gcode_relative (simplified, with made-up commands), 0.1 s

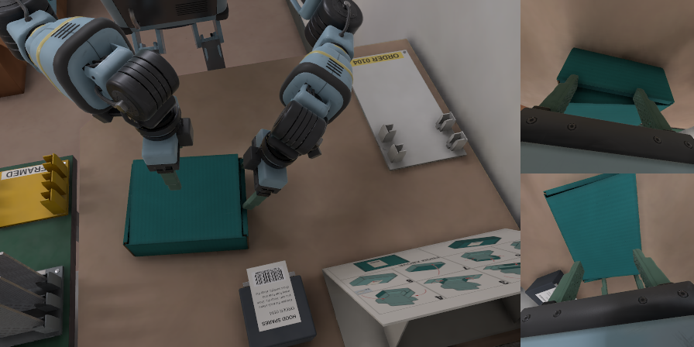R 631 -32 209, -3 1 -100, -99 16 3, 75. L 639 97 90, -7 -42 -90, 99 -16 0, 85. Base. Camera 1015 36 799, -48 11 -87, 23 97 0

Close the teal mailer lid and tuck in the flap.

T1 G91 G1 X-8.0 Y3.5 Z-8.0 A-0.5 B-2.8 C0.0 S75.2
T2 G91 G1 X0.0 Y0.0 Z0.0 A0.0 B0.0 C0.0 S84.9
